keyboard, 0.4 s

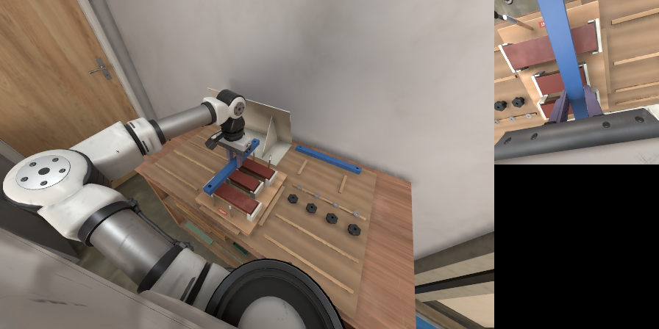R -44 433 429, 0 100 0, -84 0 55, 28. Base. Camera 590, 0 72 69, 100 0 0

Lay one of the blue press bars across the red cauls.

> a1 f6 s2 x8
